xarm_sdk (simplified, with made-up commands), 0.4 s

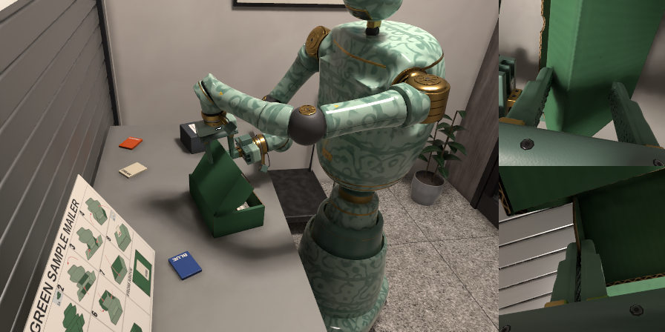R 486 -99 124, 98 -2 -20, 2 100 4, 2. L 504 -27 177, -16 -1 -99, 99 -2 -16, 56. Base. Camera 826 941 790, -33 -78 -53, -93 37 5
right.set_servo_cartesian([485.9, -98.7, 123.9, 168.4, 78.2, 167.2])
right.set_gripper_position(15)
left.set_servo_cartesian([503.8, -26.9, 177.3, -171.1, 0.6, 89.0])
left.set_gripper_position(430)
base.move(0.0, 0.0, 0.0)

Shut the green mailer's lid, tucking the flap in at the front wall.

right.set_servo_cartesian([486.1, -98.4, 122.3, 170.0, 77.5, 168.7])
right.set_gripper_position(1)
left.set_servo_cartesian([506.9, -27.1, 173.3, -171.8, 0.8, 89.2])
left.set_gripper_position(425)
base.move(0.0, 0.1, 0.0)
